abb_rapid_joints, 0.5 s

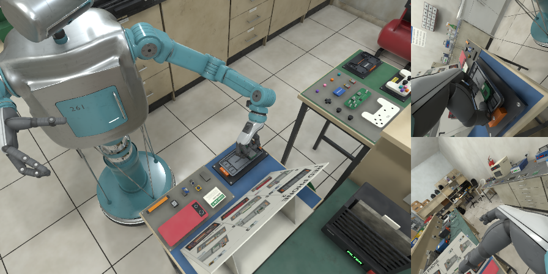R joints 84 35 -40 141 45 -98 148, 449 -67 428, 47 85 -23, 84 -51 -19, 96, tips 15 -12 123, 21 106 124, 4 106 125. L joints 4 50 20 92 84 -79 -92, 439 475 21, 38 13 -91, -29 96 1, 16, tips 17 -25 107, 17 -67 108, 6 -45 63. Torso joints 310. Base. Camera 907 107 930, -54 22 -81, 40 91 -2
T_ROB_R: MoveAbsJ [84.3,34.9,-39.8,141.1,45.2,-97.7,147.7], vmax, fine, tool0;
T_ROB_R: g_MoveTo 96.0;
T_ROB_R: Set_thumb [15.0,-12.0,123.1];
T_ROB_R: Set_index [21.2,105.6,124.3];
T_ROB_R: Set_middle [4.0,106.3,125.3];
T_ROB_L: MoveAbsJ [4.1,50.1,19.9,92.1,84.1,-78.7,-91.7], vmax, fine, tool0;
T_ROB_L: g_MoveTo 16.0;
T_ROB_L: Set_thumb [17.5,-24.9,107.0];
T_ROB_L: Set_index [17.2,-67.2,107.8];
T_ROB_L: Set_middle [6.3,-44.7,62.6];
Set_torso [310.4];
Set_base [0.0,0.0,0.0];

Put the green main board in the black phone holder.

T_ROB_L: MoveAbsJ [4.1,50.1,19.8,92.0,84.0,-78.6,-91.8], vmax, fine, tool0;
T_ROB_L: g_MoveTo 20.9;
T_ROB_L: Set_thumb [17.5,-22.2,106.9];
T_ROB_L: Set_index [17.3,-69.8,107.7];
T_ROB_L: Set_middle [6.3,-44.8,62.6];
